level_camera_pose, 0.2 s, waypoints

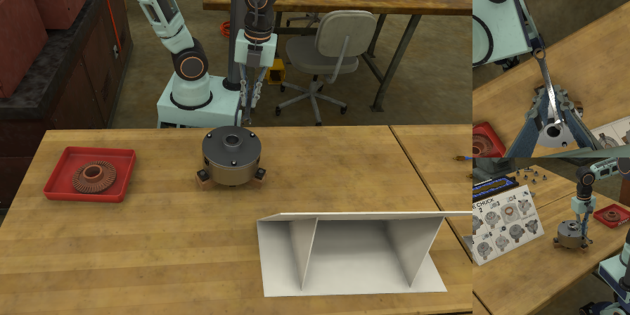R 66 534 729, -2 100 1, 99 2 -14, 12. Base. Camera 1583, 4 73 69, 100 -6 0
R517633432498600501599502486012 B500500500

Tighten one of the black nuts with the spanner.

R520642437500600501600500491000
